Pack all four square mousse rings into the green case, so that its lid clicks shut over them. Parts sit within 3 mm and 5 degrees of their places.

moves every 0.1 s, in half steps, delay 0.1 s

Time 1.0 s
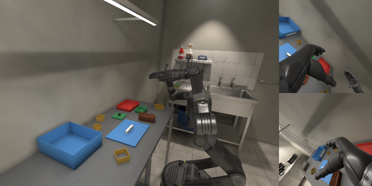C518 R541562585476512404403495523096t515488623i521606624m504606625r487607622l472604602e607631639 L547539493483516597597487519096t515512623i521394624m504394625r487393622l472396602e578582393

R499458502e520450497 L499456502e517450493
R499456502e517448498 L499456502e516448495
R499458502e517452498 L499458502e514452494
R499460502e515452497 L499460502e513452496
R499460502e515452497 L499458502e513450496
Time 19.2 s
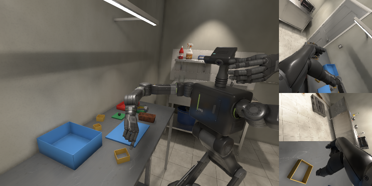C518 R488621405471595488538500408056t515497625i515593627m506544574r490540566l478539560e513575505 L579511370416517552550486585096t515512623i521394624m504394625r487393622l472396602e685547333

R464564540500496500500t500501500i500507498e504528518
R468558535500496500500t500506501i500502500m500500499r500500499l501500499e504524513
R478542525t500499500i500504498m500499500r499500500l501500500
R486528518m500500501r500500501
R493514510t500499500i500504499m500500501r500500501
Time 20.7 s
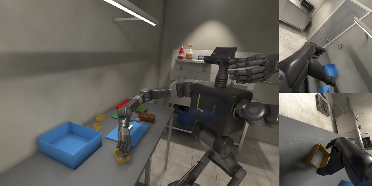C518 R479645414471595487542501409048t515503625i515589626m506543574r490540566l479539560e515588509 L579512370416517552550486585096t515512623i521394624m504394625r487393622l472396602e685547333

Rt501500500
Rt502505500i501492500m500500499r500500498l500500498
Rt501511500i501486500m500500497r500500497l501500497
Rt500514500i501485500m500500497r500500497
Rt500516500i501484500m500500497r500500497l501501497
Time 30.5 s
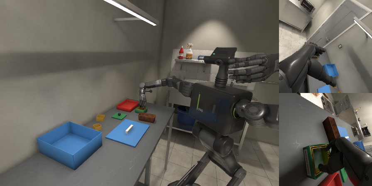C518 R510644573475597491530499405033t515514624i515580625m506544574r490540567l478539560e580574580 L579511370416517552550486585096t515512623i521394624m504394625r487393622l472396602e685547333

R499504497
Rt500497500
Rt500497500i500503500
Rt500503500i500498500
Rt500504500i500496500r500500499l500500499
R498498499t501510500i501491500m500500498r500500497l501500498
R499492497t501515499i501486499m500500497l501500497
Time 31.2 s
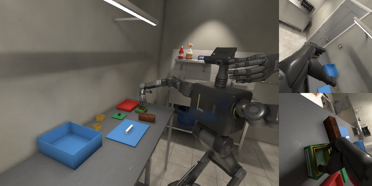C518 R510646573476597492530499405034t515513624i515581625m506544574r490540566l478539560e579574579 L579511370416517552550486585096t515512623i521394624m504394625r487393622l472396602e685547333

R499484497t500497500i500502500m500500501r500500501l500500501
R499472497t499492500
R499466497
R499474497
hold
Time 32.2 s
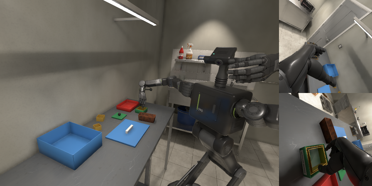C518 R509638573475597492527499404038t515511624i515583625m506544574r490540566l478539560e581574580 L579511370416517552550486585096t515512623i521394624m504394625r487393622l472396602e685547333

R445474467502534501500
R435480460501538503500
R433484461501540503500
R433488461501540503500
R433490461501540503500
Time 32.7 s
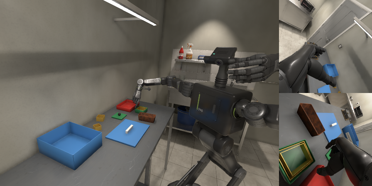C518 R494633565473596502496501400050t515502624i515590625m506544574r490540566l478539560e579573579 L579511370416517552550486585096t515512623i521394624m504394625r487393622l472396602e685547333

R433492461501540503500
R433494461501540503500
R433494461501540503500
R434496459502542501500
R434496459502542501500
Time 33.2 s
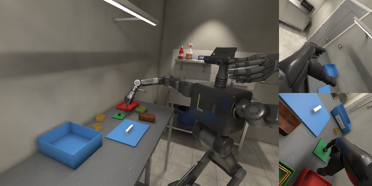C518 R477632555474596512461501408050t515502624i515591625m506544574r490540566l478539560e571571578 L579511370416517552550486585096t515512623i521394624m504394625r487393622l472396602e685547333

R431496460501540503500
R431498460503540504500
R433500461504540502500
R433500461502540501500
R432500462501542503500
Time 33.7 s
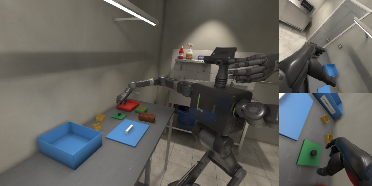C518 R459632546480595522431502428050t515502624i515591625m506544574r490540566l478539560e559571573 L579511370416517552550486585096t515512623i521394624m504394625r487393622l472396602e685547333

R430500461501542503500
R430502461503540504500e432496458
R432504462504540502500e430494448
R430500461504540502500
R433506461502542501500
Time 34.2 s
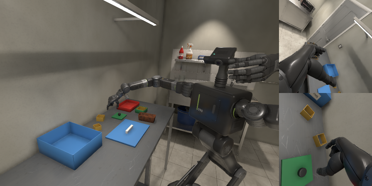C518 R442632537488595529410501457050t515502624i515591625m506544574r490540566l478539560e542571562 L579511370416517552550486585096t515512623i521394624m504394625r487393622l472396602e685547333

R432506462501542503500
R435508464501540503500
R436508467502538501500
R445510471502532501500
R457510475502526501500
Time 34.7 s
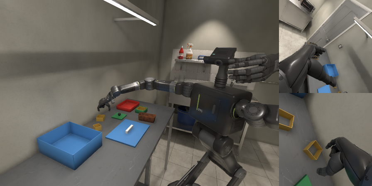C518 R425634528498594533400501491050t515502624i515591625m506544574r490540566l478539560e525573542 L579511370416517552550486585096t515512623i521394624m504394625r487393622l472396602e685547333

R472508485502520501500
R483508489502514501500
R491504495
hold
hold
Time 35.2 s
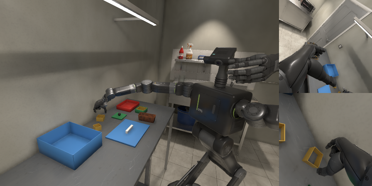C518 R419637524502594534400500504050t515502624i515591625m506544574r490540566l478539560e517576528 L579511370416517552550486585096t515512623i521394624m504394625r487393622l472396602e685547333

hold
hold
hold
R504498502
hold
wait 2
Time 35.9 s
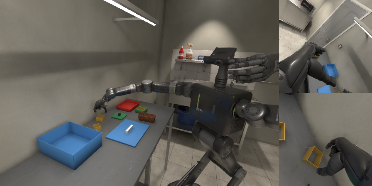C518 R420636525501594534400500504050t515502624i515591625m506544574r490540566l478539560e518576528 L579511370416517552550486585096t515512623i521394624m504394625r487393622l472396602e685547333

hold
R498522499
R498544499t500504500i500496500
R498552499t500509500i500490500
R496542498t500502500i500497500
R498524499t500507500i500494500m500500499r500500499l501500499
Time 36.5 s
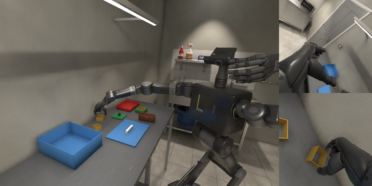C518 R419643525501594534400500504043t515506624i515586625m506544574r490540566l478539560e517580526 L579511370416517552550486585096t515512623i521394624m504394625r487393622l472396602e685547333

R501508498t500502500i500497500m500500501r500500499l501500500
Rt500504500i500495500m500500501r500501500
Rt500504500i500495500m500500499r500501500
Rt501510500i501490500m500500497r500500498l500500498
Rt501515499i501485499m500500497r500500497
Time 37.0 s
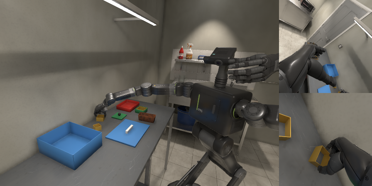C518 R419647525501594534400500504039t515509624i515582625m506544574r490541566l479539560e517581525 L579511370416517552550486585096t515512623i521394624m504394625r487393622l472396602e685547333

Rm500500497r500500497l500500497
R504490502t501516498i501485498m500500497r500500497
R509474505m500500497r500500497l501501498
R524458515500502500500m500500497r500500497l501501498
R546452524500506500500e529462574
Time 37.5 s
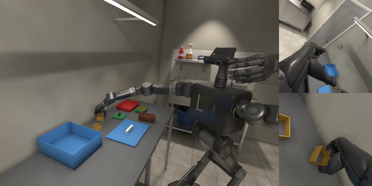C518 R420645525501594534400500504037t515510624i515581625m506544569r490541561l479540556e518580527 L578511370416517552550486585096t515512623i521394624m504394625r487393622l472396602e685547333

R565454536500510500500t500515499m500500497r500501497l500500498e543460587
R575464539498512499500e548472586
R578474541498512499500m500500497r500501497l500500498e552482581
R576480540500512500500e554488573
R577482542500512500500e557488568
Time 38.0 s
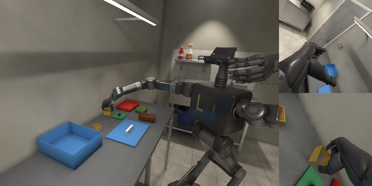C518 R436635534504594533401500512037t515510624i515581625m506544565r490541558l479540553e528572547 L579511370416517552550486585096t515512623i521394624m504394625r487393622l472396602e685547333

R577486542501510498500m500501499r499501499l500501499
R578488541499510497500
R578492541499512497500
R578492541501512498500
R577492542501512498500
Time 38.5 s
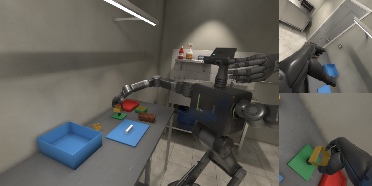C518 R456632545507594532402500522038t515510624i515581625m506545563r490542556l478541551e544571563 L579511370416517552550486585096t515512623i521394624m504394625r487393622l472396602e685547333

R578494541501512498500
R576496540500510500500
R576498540500510500500
R575498541499512497500
R575500541499512497500
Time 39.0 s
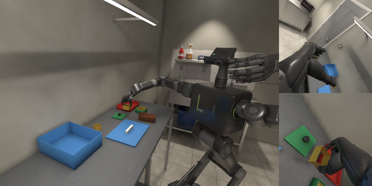C518 R475631555509594532405499530038t515510624i515581625m506545563r490542556l478541551e562572574 L579511370416517552550486585096t515512623i521394624m504394625r487393622l472396602e685547333

R576502540501512498500
R576502540501510498500
R578502541501510498500e581504517
R573504538500510500500e579506512
R564506533500510500500e571504507
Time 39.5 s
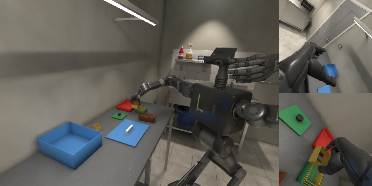C518 R497631567513594531409500540038t515510624i515581625m506545563r490542556l478541551e581572580 L579511370416517552550486585096t515512623i521394624m504394625r487393622l472396602e685547333

R550508526501508498500
R536506518501506498500
R518504509
R507500504
R501498498
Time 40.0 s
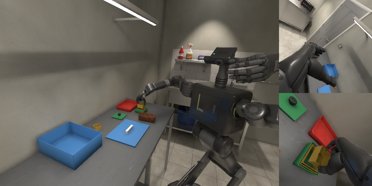C518 R509633574515594530411500546038t515510624i515581625m506545563r490542556l478541551e594573581 L579511370416517552550486585096t515512623i521394624m504394625r487393622l472396602e685547333

R499498497
hold
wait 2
R496498498
hold
R497498496
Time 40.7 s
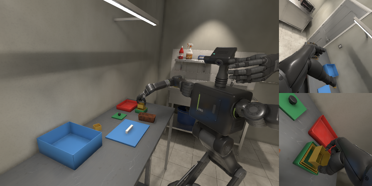C518 R509633574515594530411500546038t515510624i515581625m506545563r490542556l478541551e594573581 L579511370416517552550486585096t515512623i521394624m504394625r487393622l472396602e685547333

hold
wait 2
R498508495
R499518493
R498524495501502498500
R499524497
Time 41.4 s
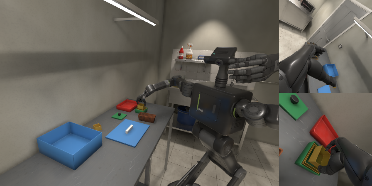C518 R509636573516594530411500546038t515510624i515581625m506545563r490542556l478541551e593572581 L579511370416517552550486585096t515512623i521394624m504394625r487393622l472396602e685547333

R499524497
R498522499t501512499i501489499
R498514499t500504500i500496500
Rt500499500i500501500
Rt500499500i500501500
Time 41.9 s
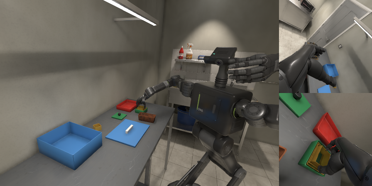C518 R509642573516594530412500547039t515509624i515582626m506545563r490542556l478541551e591572581 L579511370416517552550486585096t515512623i521394624m504394625r487393622l472396602e685547333

R499498497t500498500i500502500
Rt500498500i500502500
Rt500496500i500506500m500499504r500500503l500499502
Rt500498500m500500506r500499504l501497503
Ri500503500m500500506r501497504l501498505
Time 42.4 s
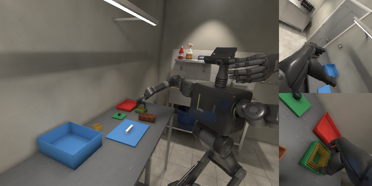C518 R509641573516594530412500547044t515506624i515585626m506544564r490542557l478541552e591572581 L579511370416517552550486585096t515512623i521394624m504394625r487393622l472396602e685547333

Rm500500506r500499505
Rm500499505r500500504l500500503
Rr500501503
R499496497r500500502l500500502
R498494499r500500502
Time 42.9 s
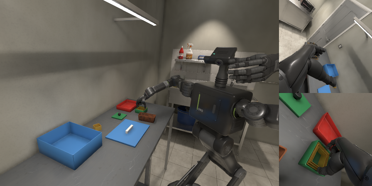C518 R509641573516594530412500547046t515505624i515588626m506543574r490541564l478539558e591572581 L579511370416517552550486585096t515512623i521394624m504394625r487393622l472396602e685547333

R498492499
R498484499
R499480497e511506501
R499484497
hold
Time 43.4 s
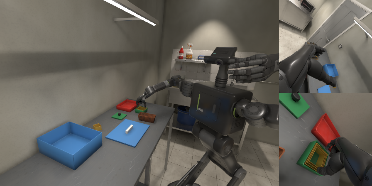C518 R509638573516594530412500547046t515505624i515588626m506543574r490541566l478539559e592573581 L579511370416517552550486585096t515512623i521394624m504394625r487393622l472396602e685547333

hold
hold
R482490482500492500500t500503500i500498500
R463480463500486500500
R447474446500480500500t500507500i500493500m500500499r500500499l501500499
R440474437500476500500t500500501i500500499m500500501r500500501l501500501
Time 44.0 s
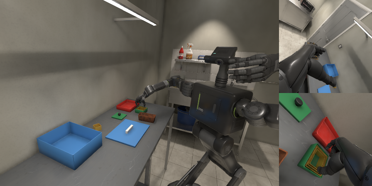C518 R506636569515594531409500542043t515507624i515587626m506543574r490541566l478539559e589573581 L579511370416517552550486585096t515512623i521394624m504394625r487393622l472396602e685547332

R436476433500474500500t500506500i500495500m500501500r500499500l501500500
R436482433500474500500t500499500i500501500m500500501r500500501l500500501e440504489
R434484432499474502500
R436486433499476502500
R436490433500476500500
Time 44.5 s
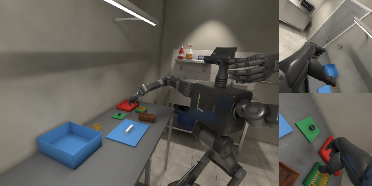C518 R490631553507594533402500521038t515510625i515584625m506543574r490540566l479539560e573573578 L579512370416517552550486585096t515512623i521394624m504394625r487393622l472396602e685547333

R434494432500474500500
R434496432500474500500
R434496432500474500500
R436496433499476502500
R436498433499476502500
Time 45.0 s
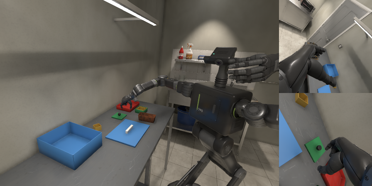C518 R473630536500594534400501499040t515509625i515584625m506543575r490541566l479539560e556571571 L579511370416517552550486585096t515512623i521394624m504394625r487393622l472396602e685547333

R436502433500474500500
R433504434500474500500e441494458
R433504434499474502500e444492455
R434504432499474502500e444496451
R437508434500476500500e451498452
